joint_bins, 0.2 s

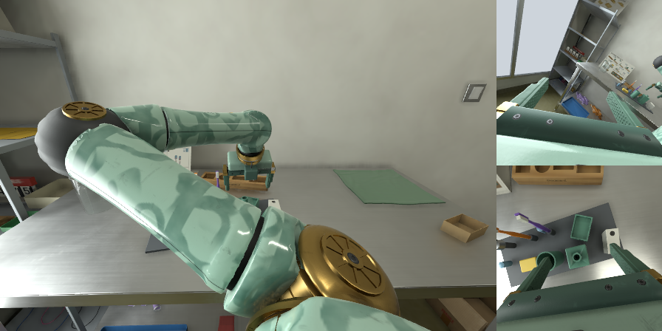R joints 123 0 83 125 66 82 -87, 260 -603 160, 15 -40 -90, -93 -38 1, 110. L joints -18 38 62 130 -83 78 -47, 365 381 193, 74 -66 -12, -62 -74 26, 110. Torso joints 272. Base. Head -75 23. Camera 118 -89 444, 24 -89 -38, -96 -26 0

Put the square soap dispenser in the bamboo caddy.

123 128 136 131 140 127 122 162 128 128 128 128 128 128 128 255 128 128 128 128 128 128
